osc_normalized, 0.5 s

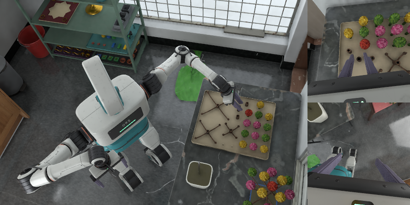R 300 -199 329, 0 0 -100, 0 -100 0, 128. L 368 609 65, 40 31 -86, 61 -79 0, 36. Base. Camera 865 -186 1671, -47 23 -85, 63 76 -14

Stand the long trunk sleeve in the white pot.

[0.000, 0.000, 0.000, 0.000, 0.000, 0.000, -1.00, -0.002, 0.002, -0.144, -0.013, 0.003, 0.000, 0.44, 0.000, 0.000, 0.000]
